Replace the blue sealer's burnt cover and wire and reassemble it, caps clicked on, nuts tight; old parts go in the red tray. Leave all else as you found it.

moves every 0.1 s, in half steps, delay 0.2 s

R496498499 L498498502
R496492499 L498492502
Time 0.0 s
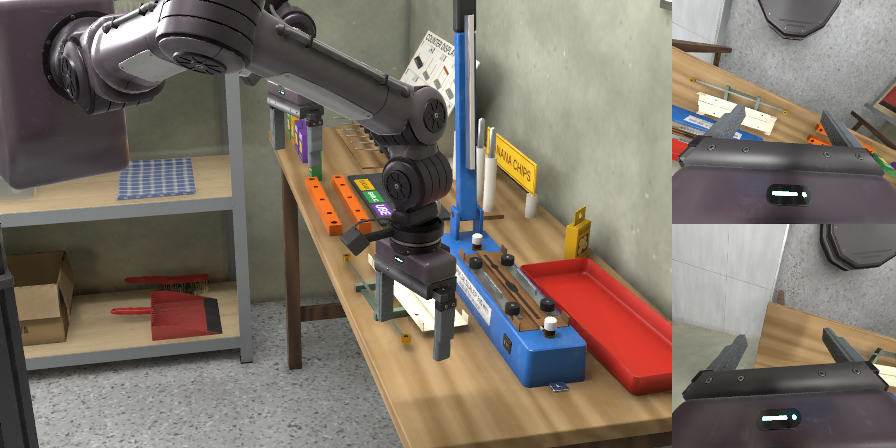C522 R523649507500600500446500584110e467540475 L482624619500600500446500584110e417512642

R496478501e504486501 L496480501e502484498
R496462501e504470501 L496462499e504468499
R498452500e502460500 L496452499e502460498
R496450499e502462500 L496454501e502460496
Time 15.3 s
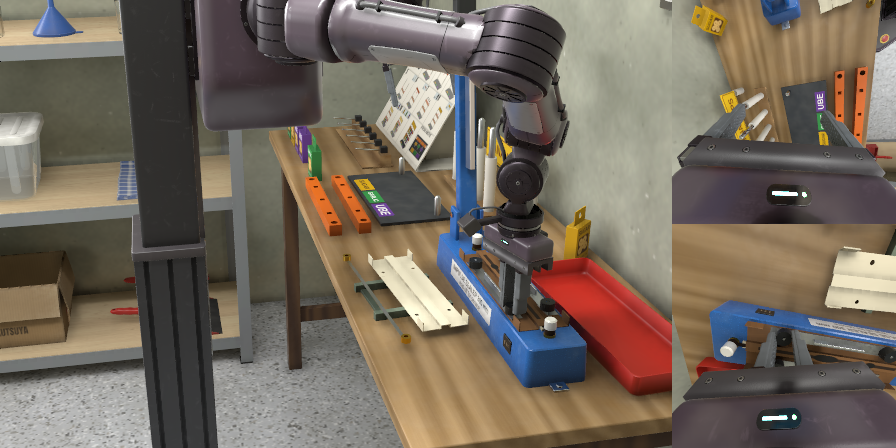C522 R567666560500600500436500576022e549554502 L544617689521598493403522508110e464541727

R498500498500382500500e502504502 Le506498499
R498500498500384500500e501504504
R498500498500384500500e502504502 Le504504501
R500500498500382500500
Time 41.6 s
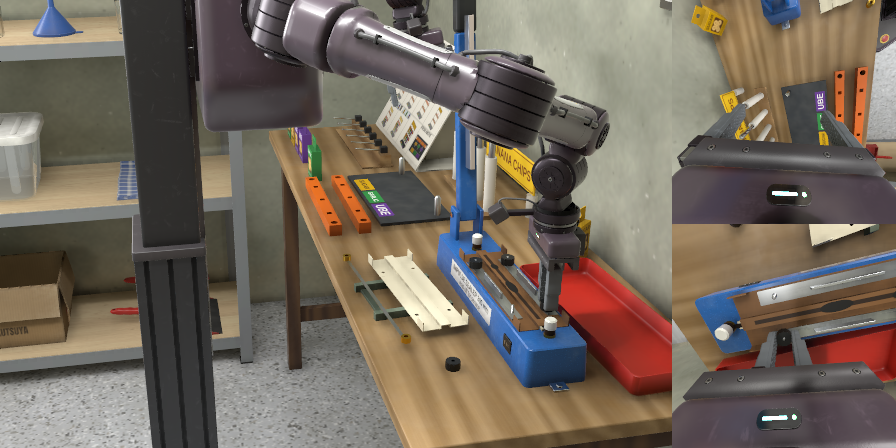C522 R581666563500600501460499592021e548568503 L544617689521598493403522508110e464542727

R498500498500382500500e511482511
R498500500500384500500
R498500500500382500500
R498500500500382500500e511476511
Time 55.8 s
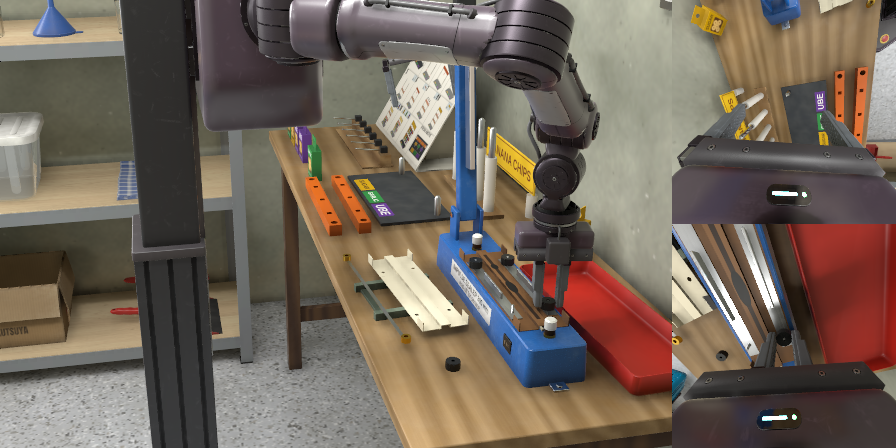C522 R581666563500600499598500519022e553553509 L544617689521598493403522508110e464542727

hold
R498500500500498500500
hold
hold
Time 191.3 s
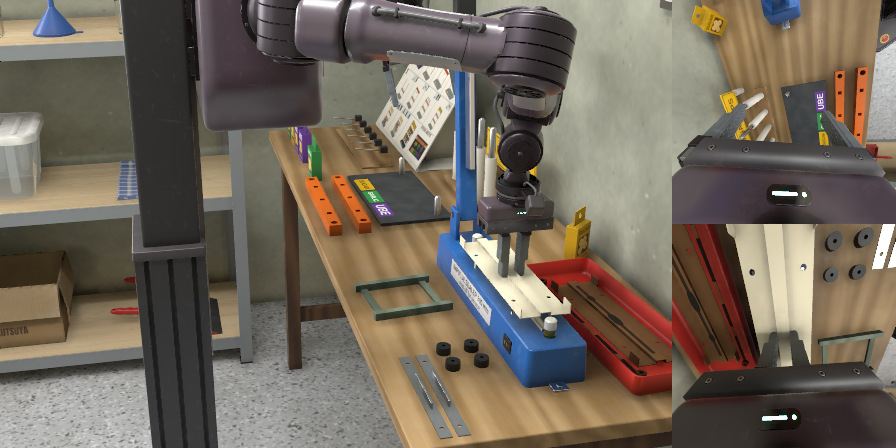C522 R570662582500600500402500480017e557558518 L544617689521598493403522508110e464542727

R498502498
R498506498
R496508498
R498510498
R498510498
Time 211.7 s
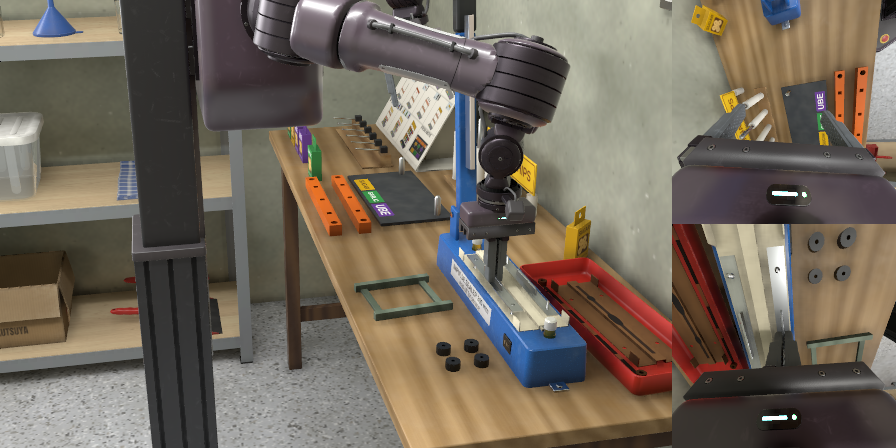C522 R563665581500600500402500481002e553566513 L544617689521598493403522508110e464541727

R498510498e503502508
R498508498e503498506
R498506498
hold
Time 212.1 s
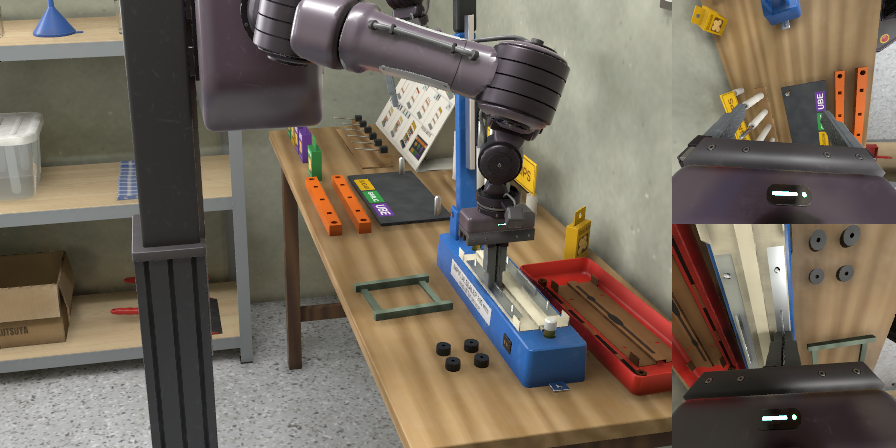C522 R563667581500600500402500481002e554567514 L544617689521598493403522508110e464542727

hold
R498500498500500502512
hold
hold
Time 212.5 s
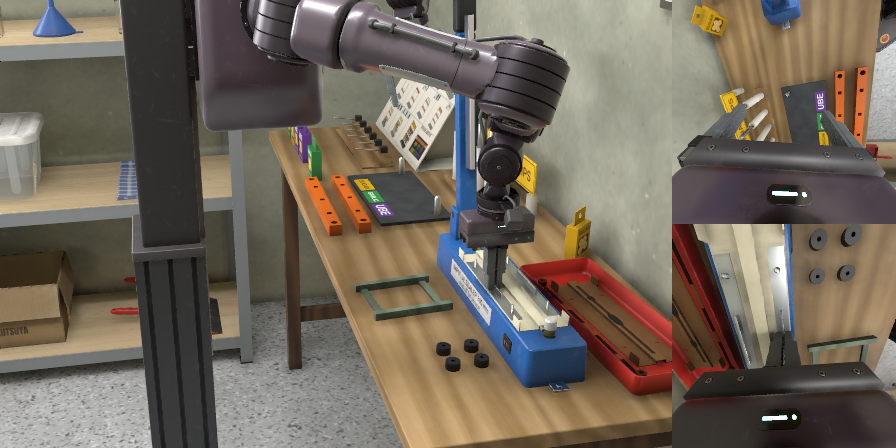C522 R563667581500600500402500481002e554567514 L544617689521598493403522508110e464541727

hold
hold
hold
R498480498500492498500
R497460496500482498519
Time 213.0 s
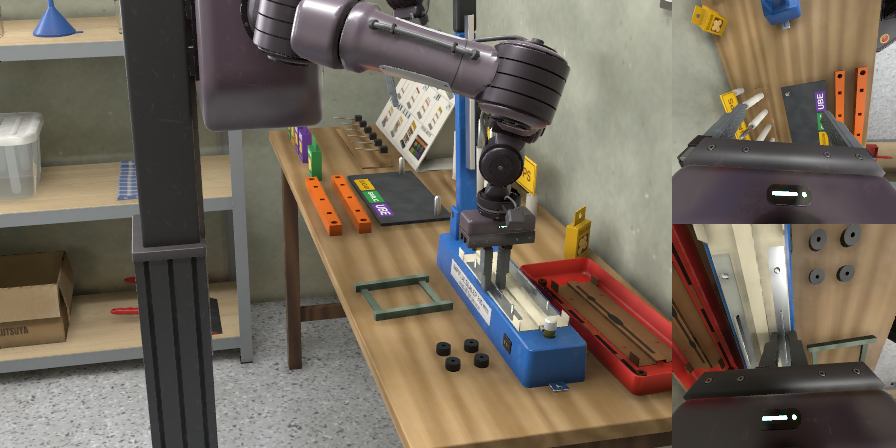C522 R563668581499600500402499481014e554567515 L544617689521598493403522508110e464541727

R490456483500464500500
R479466461500442500500
R468482435500424500500
R458498420500412500500e464478433
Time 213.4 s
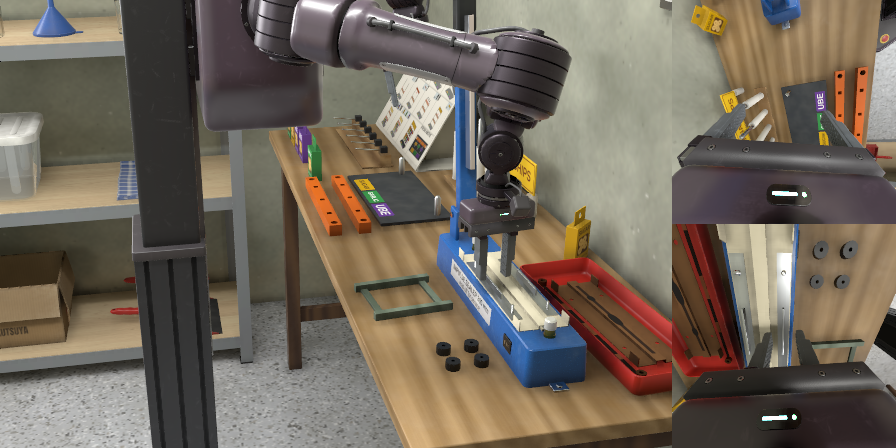C522 R560660577500600500411500454033e552562509 L544617689521598493403522508110e464541727

R459520424500412500500e465484441
R467540439500414500500
R480558465500420500500
R491568489500428500500
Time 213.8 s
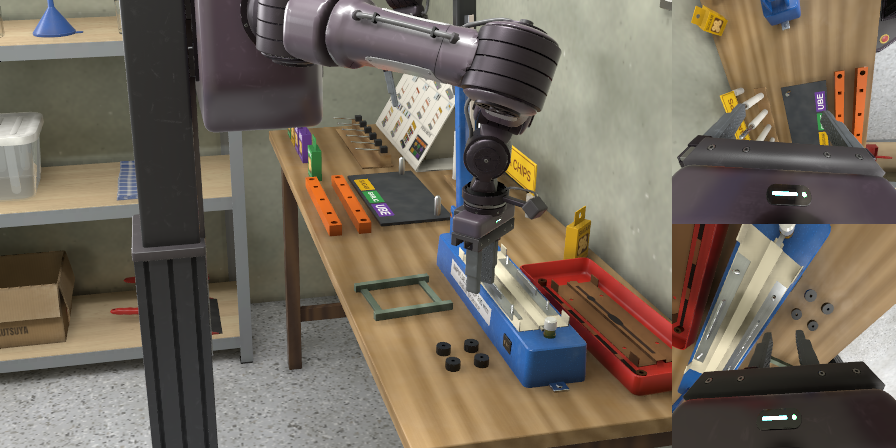C522 R553662563500600500451500413033e545559497 L544617689521598493403522508110e464542727

R498558498500452500500
R500540500500476500500
R498518500500490500500
R496504499
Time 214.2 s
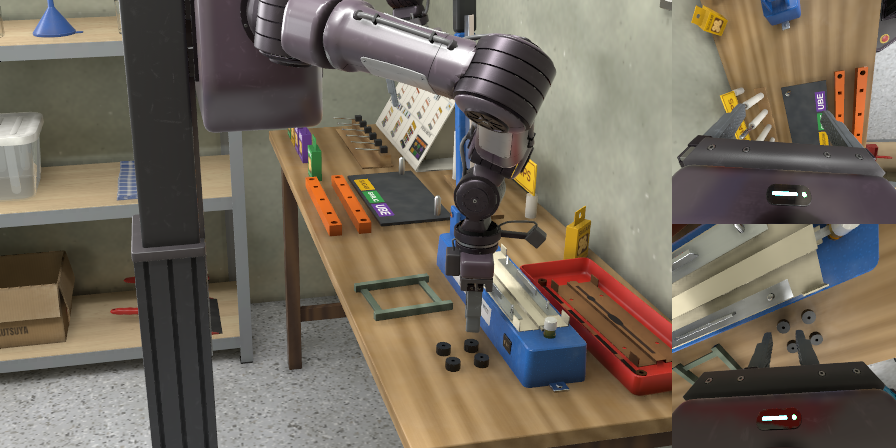C522 R552675560500600500494500400033e546564499 L544617689521598493403521508110e465542727

hold
hold
R500512498
R502524498
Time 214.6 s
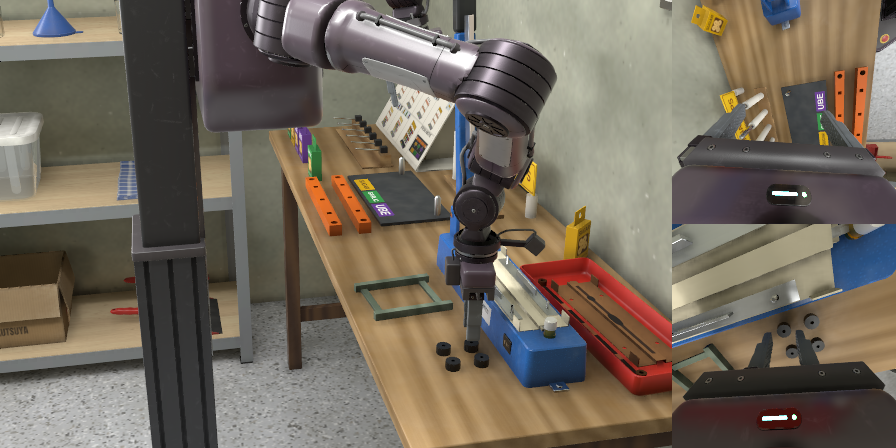C522 R551677560500600500496500400033e546564499 L544617689521598493403522508110e464542727

R500528498502502498500
R500526500
R496516498500500500500
hold
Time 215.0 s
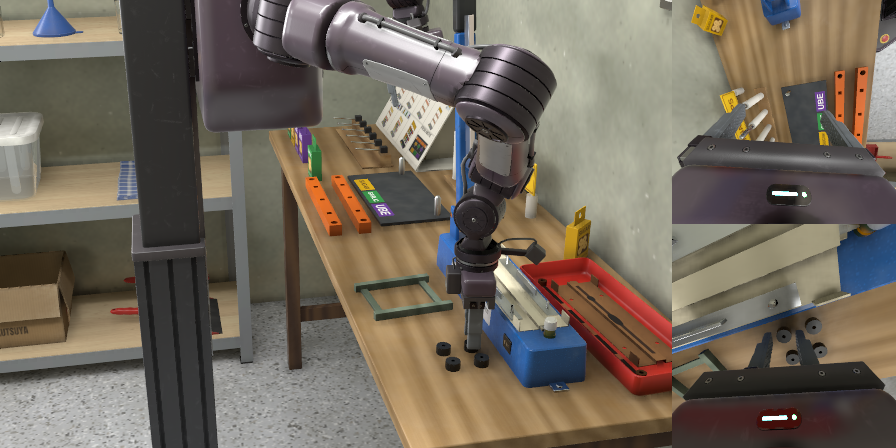C522 R552683560500600501495501400033e546567500 L544617689521598493403521508110e464542727

R498498500
R498498500500500500467
hold
hold
hold
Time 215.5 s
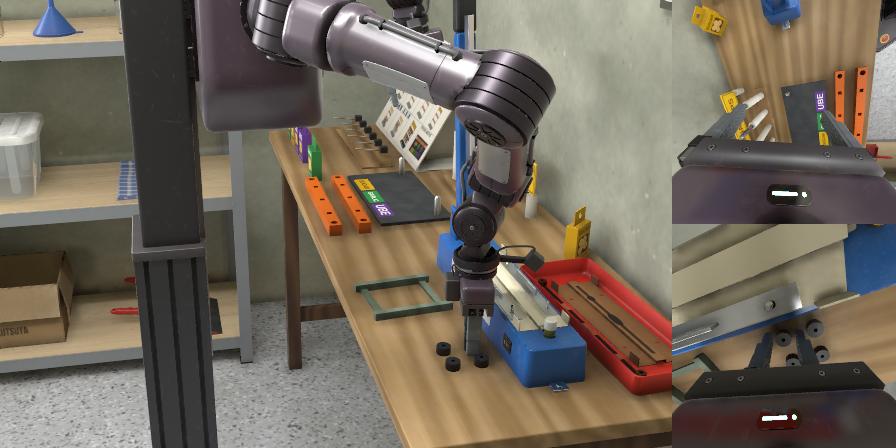C522 R552683560500600500496500400033e546567500 L544617689521598493403522508110e464542727

hold
hold
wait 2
R500478500500484500500
R500452500500464500500e505464495
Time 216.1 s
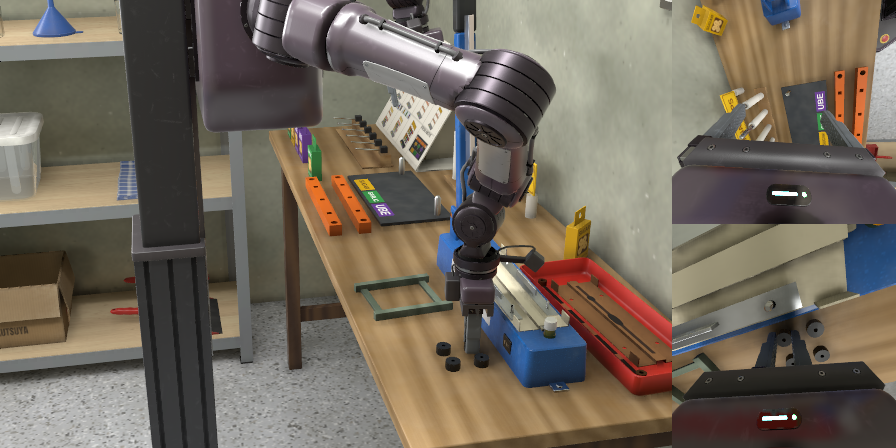C522 R552683560500600500496500400021e546567500 L544617689521598493403522508110e464542727

R500432500500434498500
R498422502500406500500
R500422514500392500500
R504430533500390500500e521452525
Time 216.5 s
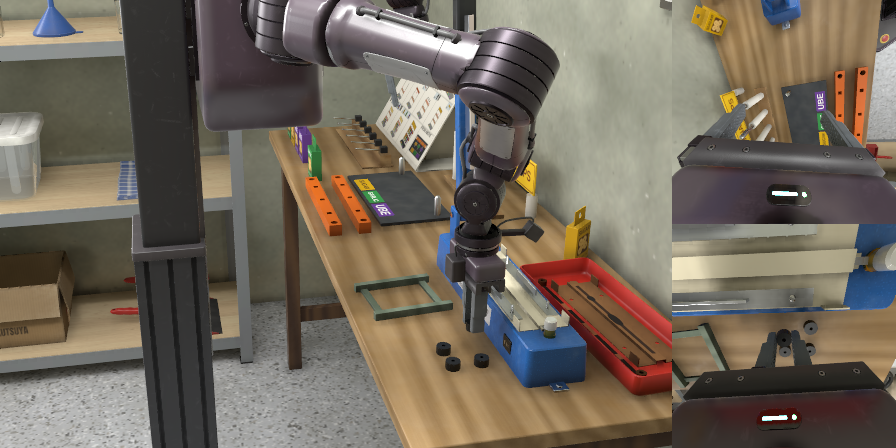C522 R552669560500600501543500410021e546558498 L544617689521598493403522508110e464541727

R507454555500390500500e537464555
R511478574500390500500e546478581
R514492582500392500500e545480592
R514496582500392500500
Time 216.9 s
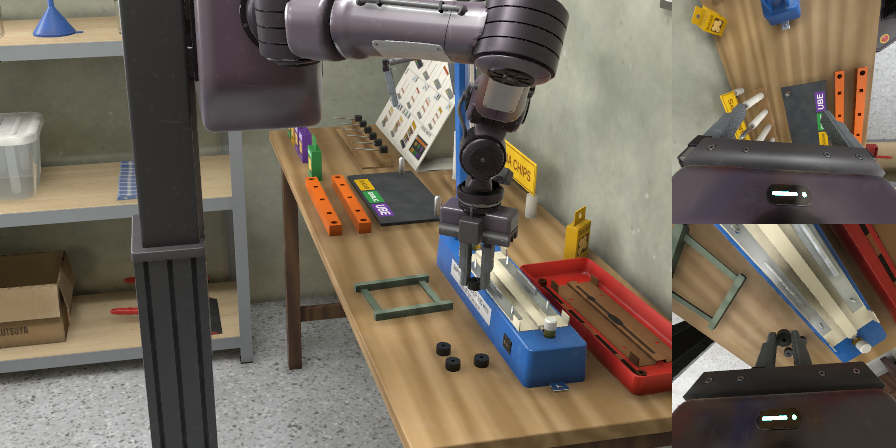C522 R554659572500600500596500473021e553550509 L544617689521598493403522508110e465541727

R512498582500392500500
R510500582502392498500
R510500578502394498500
R511502570500404500500
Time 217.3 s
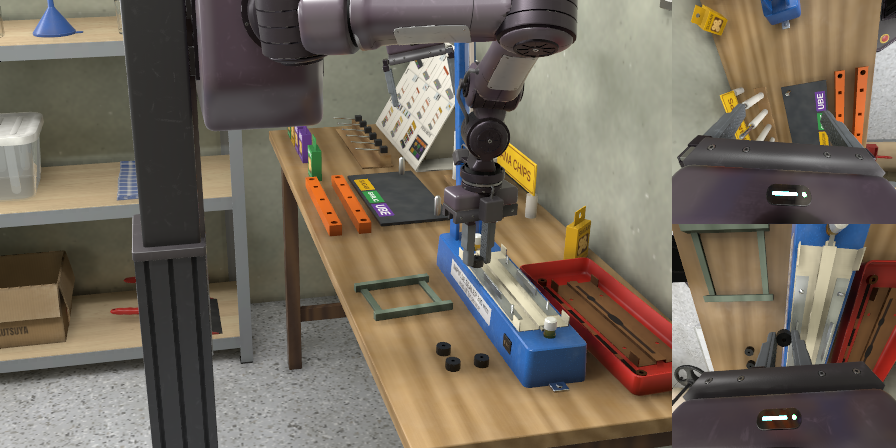C522 R557659591500600500585500553021e560546530 L544617689521598493403521508110e464541727

R508512547500438500500
R503520523502474500500
R499514504
R498504498
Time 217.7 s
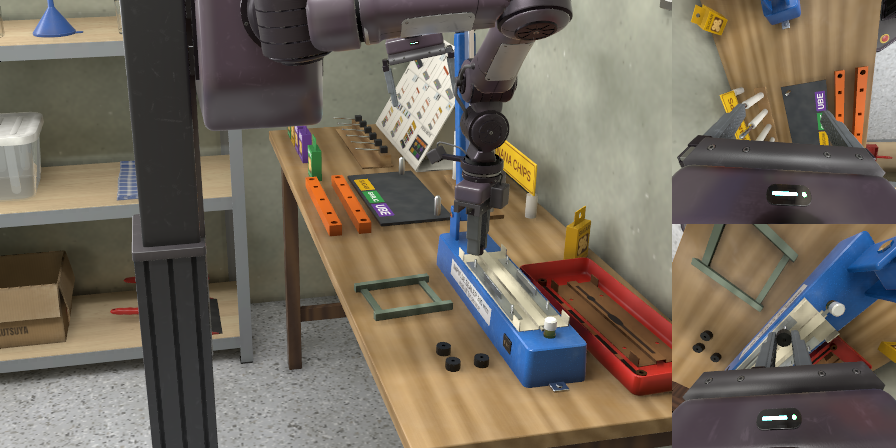C522 R559661602499600500550501587021e561546543 L544617689521598493403522507110e465541727

R498500498500500498500
hold
hold
hold
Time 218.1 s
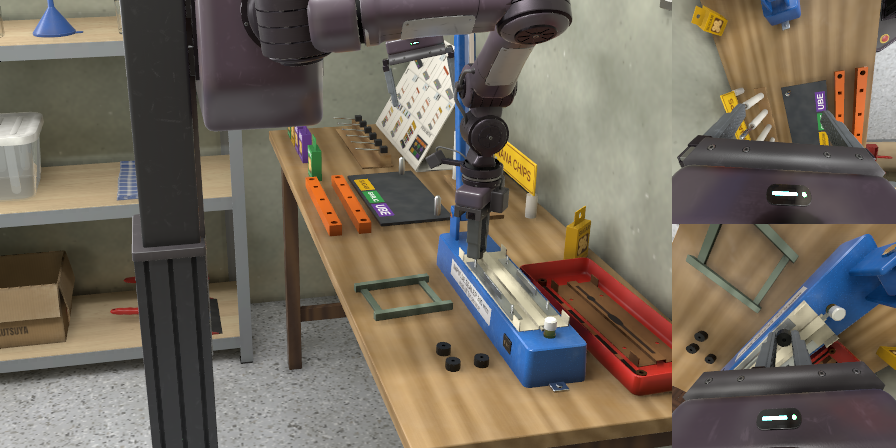C522 R559662602500600500549500587021e561547543 L544617689521598493403522508110e464541727

R499504496
R499508496
R498510498
R496510498
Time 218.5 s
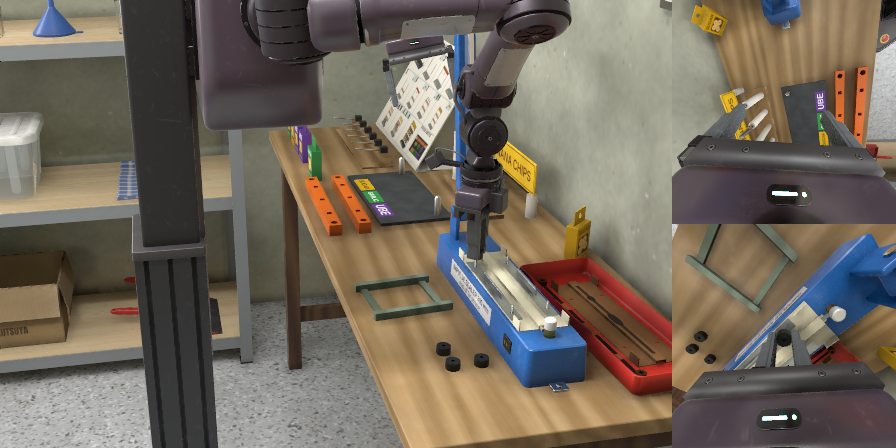C522 R559663602500600500549500587021e561547543 L544617689521598493403522507110e464541727

R496510498
R498510498
R500508498
hold
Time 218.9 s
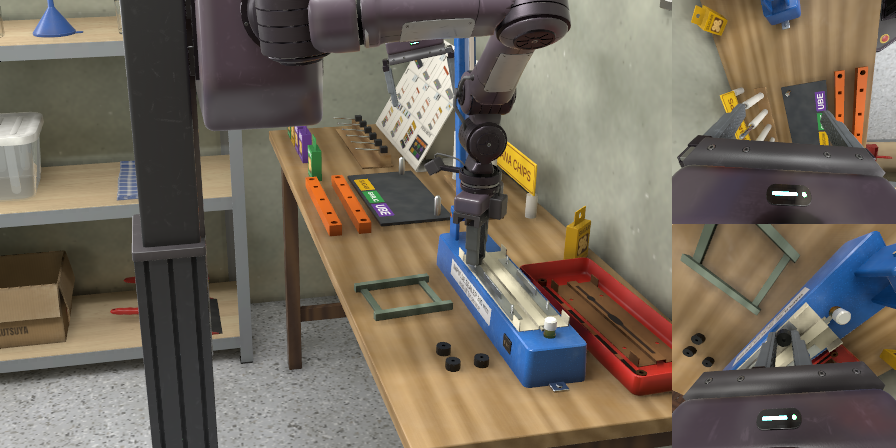C522 R559666602500600500549500587021e561549544 L544617689521598493403522508110e464541727

hold
R498498498500548500500
R498498498500598500500
R498498498500614500500
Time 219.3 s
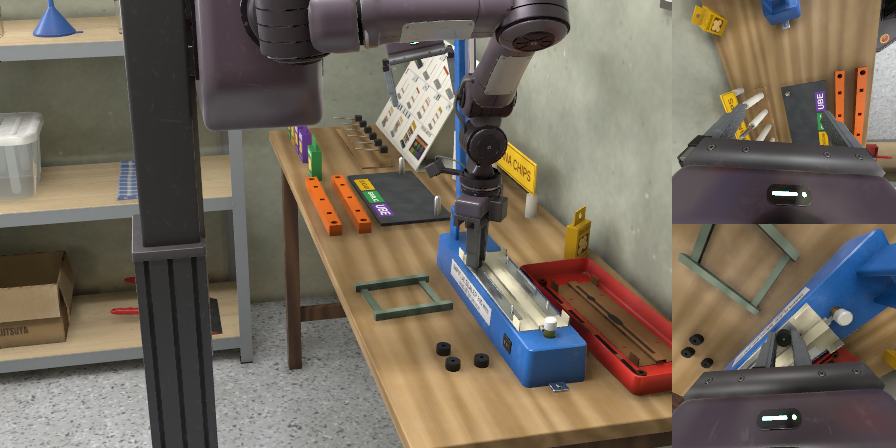C522 R559666602500600500570500571021e561551543 L544617689521598493403522508110e464541727

R498498498500616500500e498534482
R498498498500616500500
R498498498500616500500
R498498498500616500500
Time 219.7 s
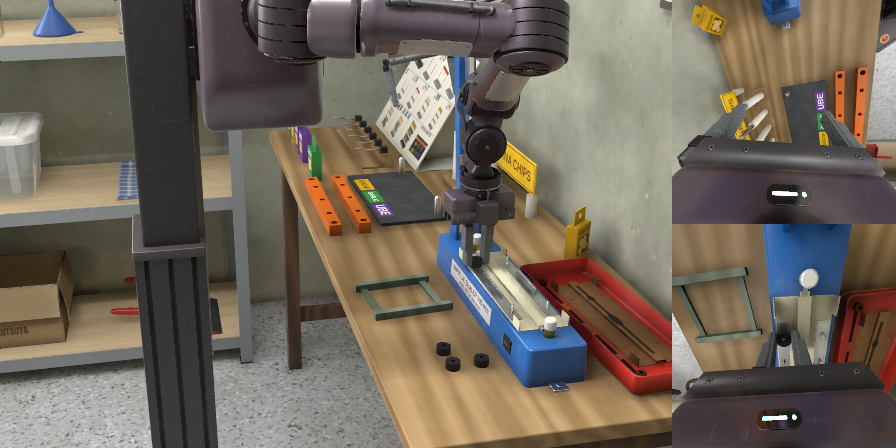C522 R559666602500600500600500502021e560558539 L544617689521598493403522508110e464542727

R498498498500616500500e495528489
R498498498500616500500
R498498498500616500500
R498498498500616500500
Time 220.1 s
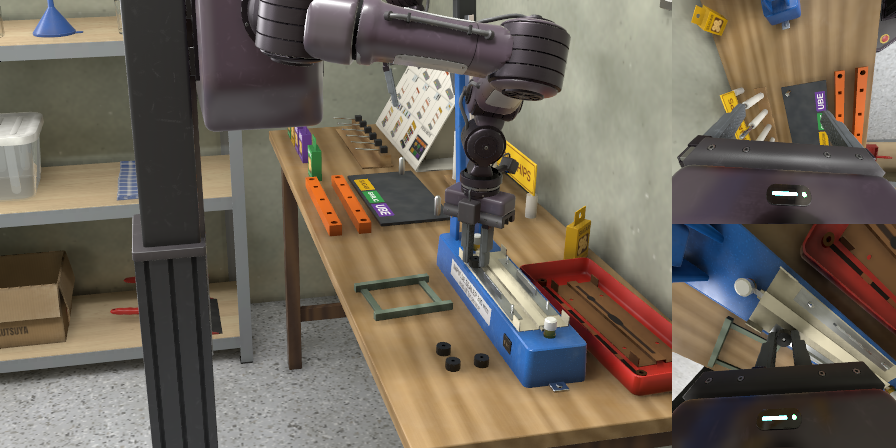C522 R559666602500600500565500424021e559565535 L544617689521598493403522508110e464541727

R498498498500616500500
R498498498500616500500e496516501
R498498498500616500500e501498506
R498498498500616500500e503492508
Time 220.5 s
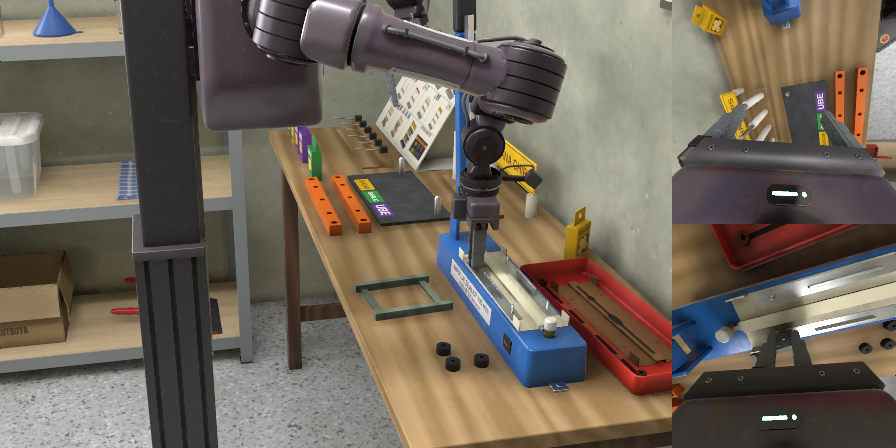C522 R559666602500600500481500402021e558571533 L544617689521598493403522508110e464541727

R498498498500616500500e501500506
R498498498500616500500e501500506
R498498498500616502500e499502504
R498498498500616502500e501496506
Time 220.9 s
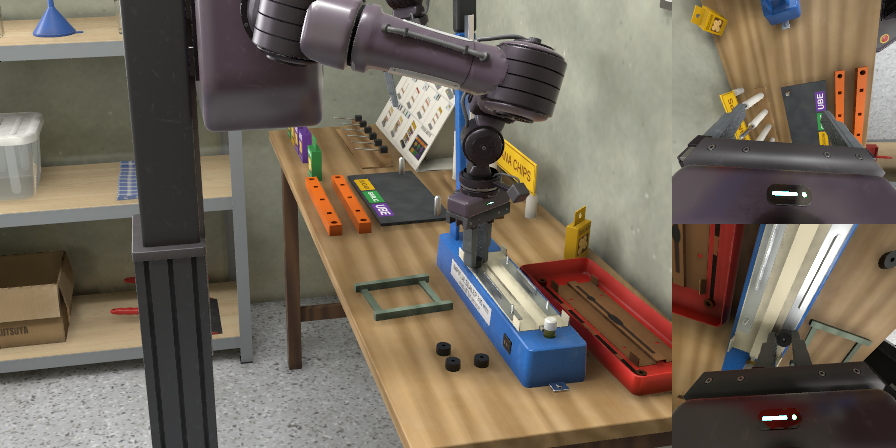C522 R559666602500600500412500453021e558570533 L544617689521598493403521508110e464542727

R498498498500618500500
R498498498500616500500e500502502
R498498498500616500500e501498504
R498498498500616500500e501496504
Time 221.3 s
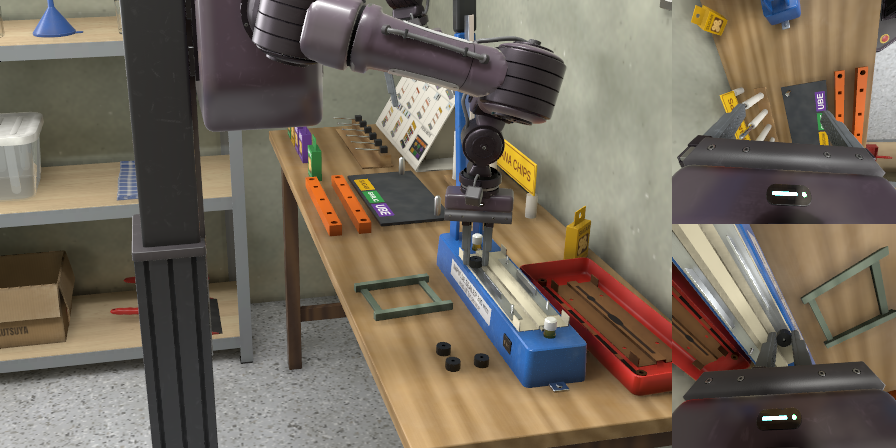C522 R559666602500600500408500539021e558571533 L544617689521598493403522508110e464541727

R498498498500610500510e500500502
R498498498500568500506
hold
hold
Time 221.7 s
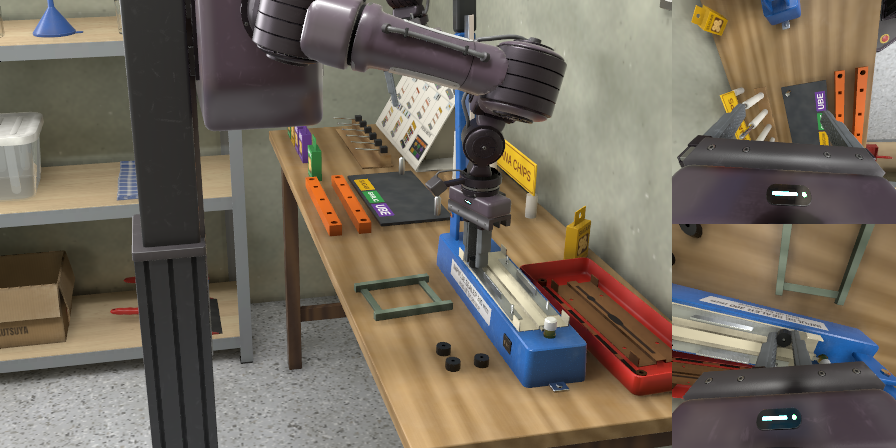C522 R559666602500600500458500591021e558571533 L544617689521598493403522508110e464541727

R498498498500500500500
hold
R498498498500492500500
R498498498500450500500
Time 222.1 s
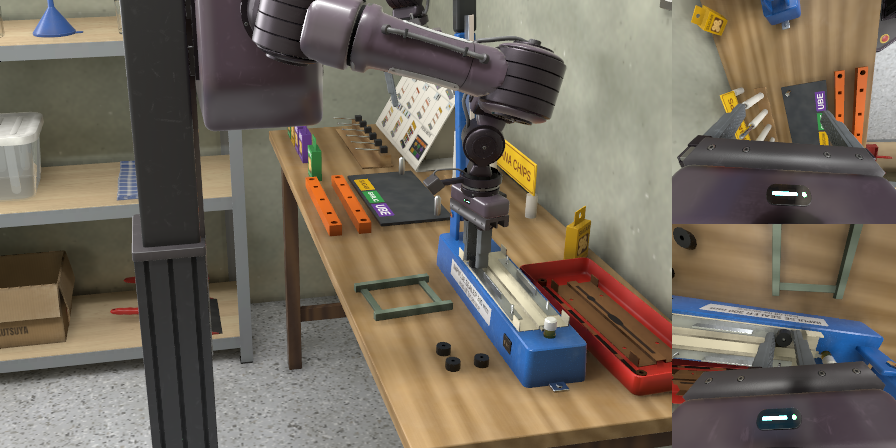C522 R559666602500600500458500591027e558571533 L544617689521598493403522508110e464541727

R498498498500406500500
R498500498500386500500e508472515
R498500498500382500500
R498498498500382500500e508464515
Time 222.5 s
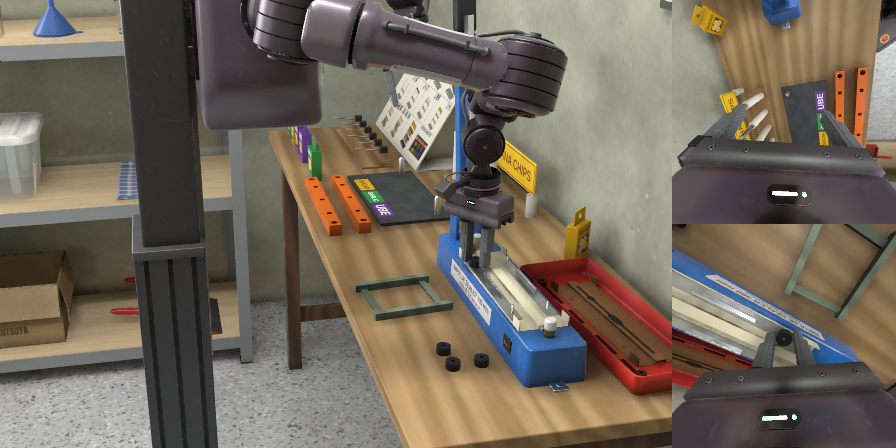C522 R559666602500600499415500552027e559567535 L544617689521598493403522508110e464541727

R498498498502384500500
R498498500500384500500
R498498498500382500500e504470519
R498498498500384500500
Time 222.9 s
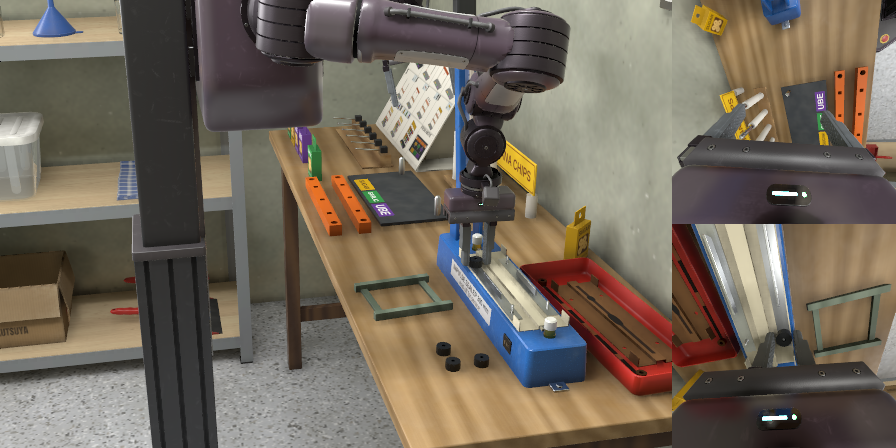C522 R559666602500600500406500466027e560560538 L544617689521598493403522508110e464542727

R498498498500384500500e503464525
R500500498502382500500
R500498498502382500500e499464522
R498498498500384500500e500478518 Le506496499
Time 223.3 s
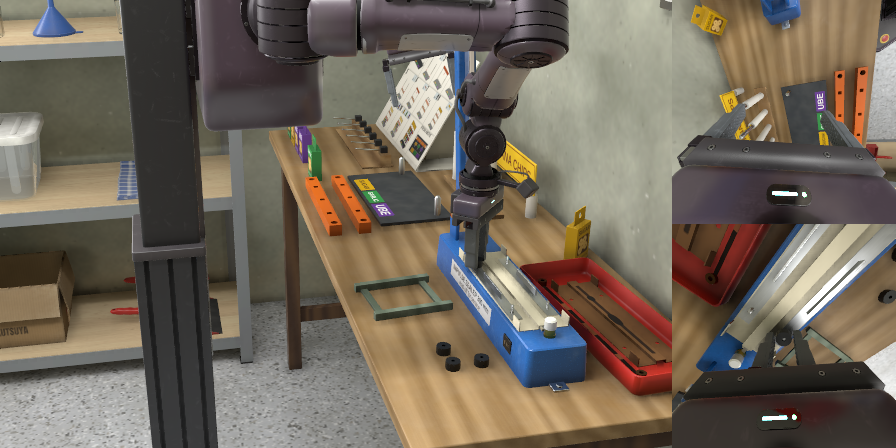C522 R559666602500600500469500405027e561552542 L544617689521598493403522508110e464542727

R496498498500384500500e501492506
R498498498502384498500e499496504 Le504492501
R498502498502382500500e500506498
R498500498500384500500e500506500
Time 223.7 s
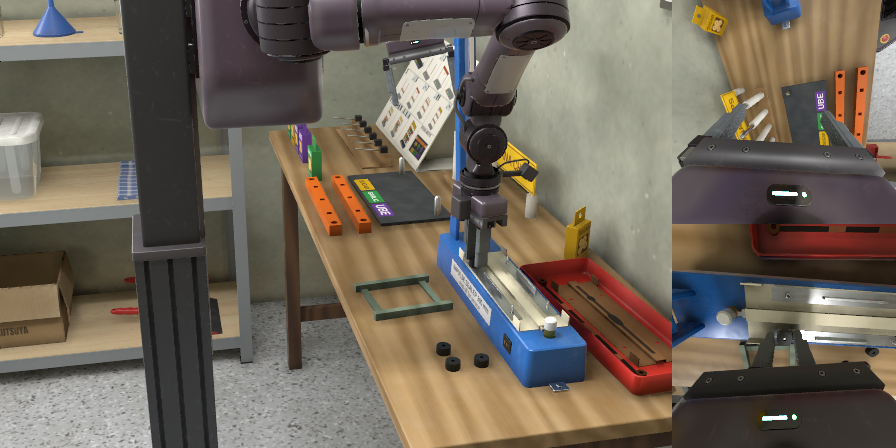C522 R559666602500600500555500416027e561549545 L544617689521598493403522508110e465541727

R500496498500384498500e499498506
R498498498500382500500e499502504
R498498498500382500500e500506502
R498498498500384500500e499502504
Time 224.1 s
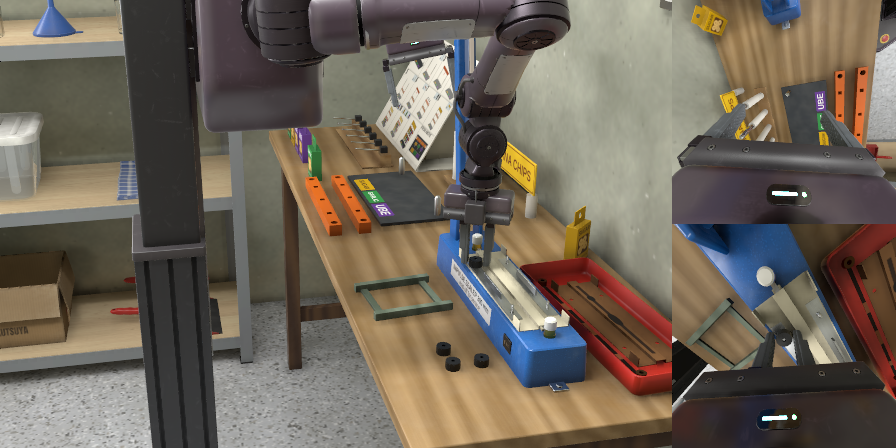C522 R559666602500600500600500502027e561549545 L544617689521598493403521508110e464542727

R498500498500384500500e500500502 Le504492501
R498500498502382500500e500506502
R500500498502390500473e499498506
R499500496500434500500
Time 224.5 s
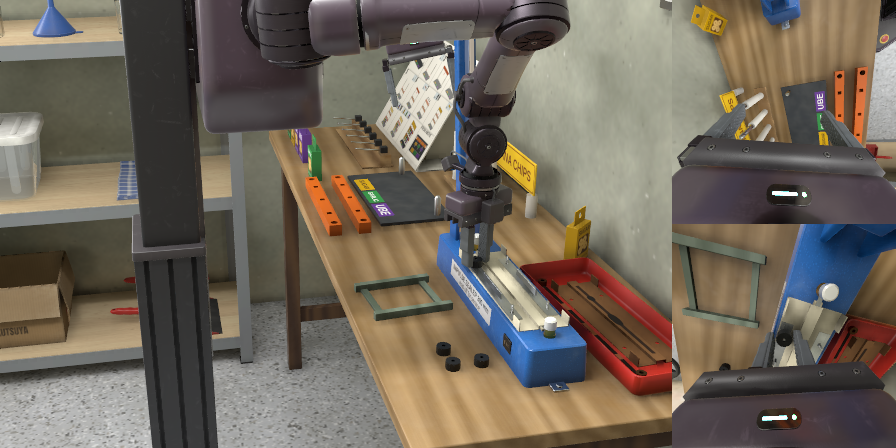C522 R559666602500600500569500572027e561549544 L544617689521597493403522508110e464541727

R498496498500478500500
hold
R498498500500508500500
R498498500500550500500
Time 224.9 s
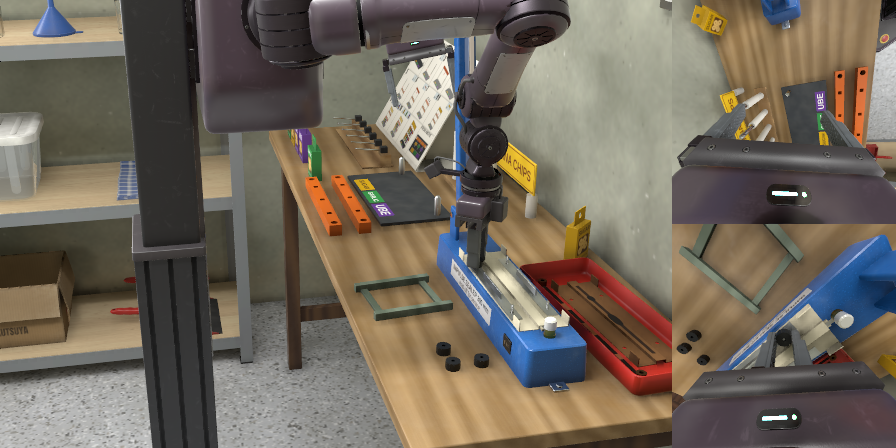C522 R559666602500600500545500589021e561548545 L544617689521598493403521508110e464542727

R498498500500594500500
R498498500500614500500
R498498500500618500500
R498498500500618500500
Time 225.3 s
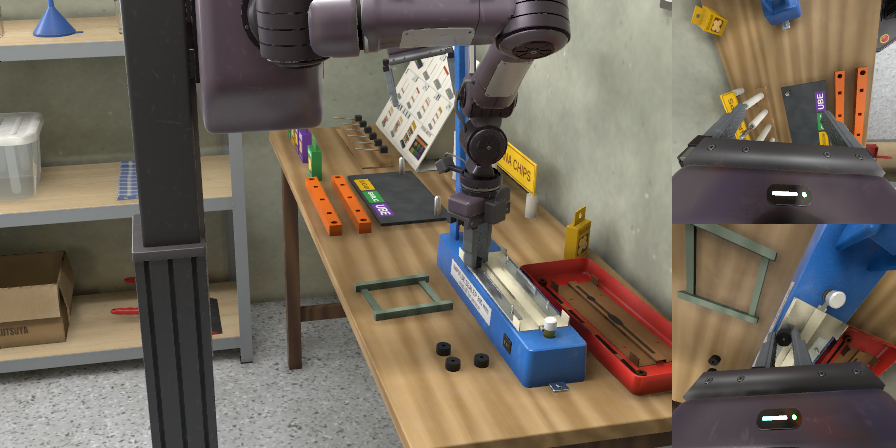C522 R559666602500600500587500549021e561554542 L544617689521598493403522508110e464542727

R498498500502618500500
R498498500502618500500
R498498500500616500500
R498498500500616500500e494530487
